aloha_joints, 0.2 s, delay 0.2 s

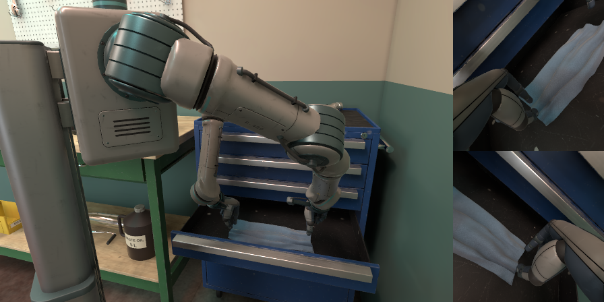R joints 66 18 62 55 -61 -12 -26, 587 -24 77, 0 5 -100, 67 74 4, 13, tips 15 25 122, 15 70 123, 6 36 87, -8 31 78, -18 33 71. L joints 80 7 20 102 2 82 -33, 389 156 51, 10 3 -99, -89 -45 -10, 0, tips 15 -34 122, 16 -61 122, 6 -36 87, -9 -31 79, -19 -32 70. Torso joints 833. Camera -15 -597 606, 43 85 -30, 89 -46 -2
[1.404, 0.119, 0.343, 1.778, 0.038, 1.436, -0.579, 0.00, 0.015, -0.034, 0.122, 0.016, -0.061, 0.122, 0.006, -0.036, 0.087, -0.009, -0.031, 0.079, -0.019, -0.032, 0.070, 1.155, 0.310, 1.083, 0.955, -1.056, -0.218, -0.454, 0.14, 0.015, 0.025, 0.122, 0.015, 0.070, 0.123, 0.006, 0.036, 0.087, -0.008, 0.031, 0.078, -0.018, 0.033, 0.071, 0.833]

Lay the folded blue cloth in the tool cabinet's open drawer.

[1.366, 0.166, 0.469, 1.707, 0.268, 1.406, -0.607, 0.00, 0.015, -0.034, 0.122, 0.015, -0.061, 0.122, 0.006, -0.036, 0.087, -0.009, -0.031, 0.078, -0.018, -0.032, 0.071, 1.154, 0.311, 1.083, 0.956, -1.056, -0.218, -0.454, 0.15, 0.015, 0.024, 0.122, 0.015, 0.070, 0.122, 0.006, 0.036, 0.086, -0.008, 0.031, 0.078, -0.018, 0.033, 0.071, 0.833]
